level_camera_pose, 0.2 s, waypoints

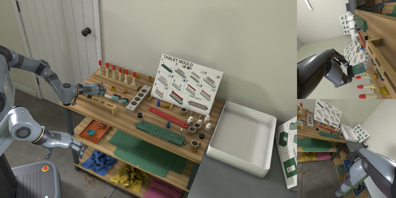R -271 824 620, 0 100 0, 95 0 32, 96, tips 17 -13 122, 29 106 123, 6 107 125, -18 107 121. L -219 1001 1249, 45 38 81, -89 26 37, 10, tips 16 -27 123, 25 -63 124, 6 -45 63, -13 -42 57. Base. Camera 1161, 4 65 76, 100 -7 0
R432706405500600500595500532096t500500500i500500500m500500500r500500500 L445750562545538581411526537010t500500500i500500500m500500500r500500500 B500500500

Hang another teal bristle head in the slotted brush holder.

L445751557547517586413526542000t503484496i499515495
